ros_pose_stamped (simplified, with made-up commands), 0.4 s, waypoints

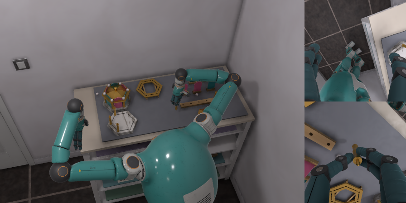R 368 -295 125, -2 5 -100, -30 95 5, 4, tips 0 -11 145, 12 9 146, -12 11 146. L 355 340 287, 0 1 -100, 73 -69 -1, 126, tips 0 75 145, 12 -74 147, -12 -74 147. Base. Camera -631 598 1682, 53 -37 -76, -56 -83 1
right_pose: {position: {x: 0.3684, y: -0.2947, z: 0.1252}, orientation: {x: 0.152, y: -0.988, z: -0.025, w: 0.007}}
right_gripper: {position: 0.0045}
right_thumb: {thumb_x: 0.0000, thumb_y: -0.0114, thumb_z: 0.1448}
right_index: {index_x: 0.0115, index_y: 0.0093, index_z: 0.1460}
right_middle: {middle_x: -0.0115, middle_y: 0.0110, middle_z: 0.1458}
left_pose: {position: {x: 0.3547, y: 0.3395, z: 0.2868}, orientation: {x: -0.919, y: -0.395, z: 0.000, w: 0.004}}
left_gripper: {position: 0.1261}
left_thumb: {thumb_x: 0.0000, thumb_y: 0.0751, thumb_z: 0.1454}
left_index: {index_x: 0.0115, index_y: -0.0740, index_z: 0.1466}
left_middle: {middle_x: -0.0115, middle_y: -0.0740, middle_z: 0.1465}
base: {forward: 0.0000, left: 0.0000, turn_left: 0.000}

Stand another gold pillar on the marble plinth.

right_pose: {position: {x: 0.3902, y: -0.1474, z: 0.1272}, orientation: {x: 0.200, y: -0.979, z: -0.025, w: 0.011}}
right_gripper: {position: 0.0000}
right_thumb: {thumb_x: 0.0000, thumb_y: -0.0053, thumb_z: 0.1425}
right_index: {index_x: 0.0115, index_y: 0.0041, index_z: 0.1441}
right_middle: {middle_x: -0.0115, middle_y: 0.0053, middle_z: 0.1437}
left_pose: {position: {x: 0.3546, y: 0.3397, z: 0.2869}, orientation: {x: -0.919, y: -0.395, z: 0.000, w: 0.003}}
base: {forward: -0.0002, left: 0.0001, turn_left: 0.000}
